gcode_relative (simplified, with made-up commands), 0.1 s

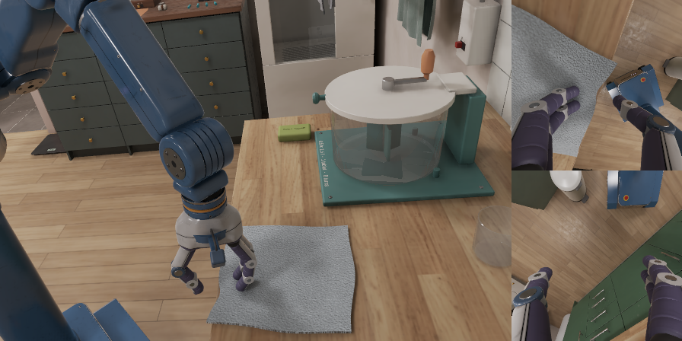R 522 -384 203, 0 0 -100, -1 100 0, 126, tips 0 -75 146, 12 74 147, -12 74 147. L 600 270 26, -4 -5 -100, -50 -86 6, 48, tips 0 32 145, 12 -33 148, -12 -32 147. Camera 1020 58 527, -66 50 -55, 66 74 -13

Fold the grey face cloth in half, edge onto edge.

T2 G91 G1 X-0.7 Y0.0 Z2.8 A0.2 B-0.5 C-2.5 S48.2
T2 M100 (index) 0.0 1.6 -1.3
T2 M100 (middle) 0.0 0.1 -1.0
